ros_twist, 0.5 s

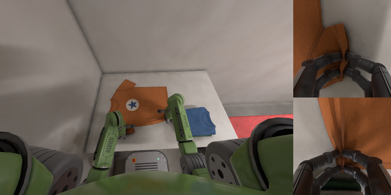R 388 -180 14, 1 0 -100, 100 1 1, 2, tips 18 -11 143, 18 7 141, -18 9 142, -18 -9 142. L 300 149 13, 0 0 -100, -100 0 0, 0, tips 18 10 141, 18 -6 140, -18 -8 140, -18 9 140. Base. Head -3 58. Camera 100 -3 779, 53 -3 -85, -5 -100 0

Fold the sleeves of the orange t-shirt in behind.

right_twist: {linear: {x: 0.007, y: 0.000, z: 0.001}, angular: {x: 0.00, y: 0.00, z: 0.00}}
right_gripper: {position: 0.019}
right_thumb: {thumb_x: 0.000, thumb_y: -0.016, thumb_z: 0.007}
right_index: {index_x: 0.000, index_y: 0.025, index_z: 0.009}
right_middle: {middle_x: 0.000, middle_y: 0.027, middle_z: 0.010}
right_ring: {ring_x: 0.000, ring_y: -0.027, ring_z: 0.010}
left_twist: {linear: {x: 0.007, y: 0.000, z: 0.000}, angular: {x: 0.00, y: 0.00, z: 0.00}}
left_gripper: {position: 0.012}
left_thumb: {thumb_x: 0.000, thumb_y: 0.027, thumb_z: 0.014}
left_index: {index_x: 0.000, index_y: -0.039, index_z: 0.020}
left_middle: {middle_x: 0.000, middle_y: -0.040, middle_z: 0.021}
left_ring: {ring_x: 0.000, ring_y: 0.038, ring_z: 0.021}
cmd_vel: {linear: {x: 0.000, y: 0.000}, angular: {z: 0.000}}
head: {pan: 0.00, tilt: 0.00}
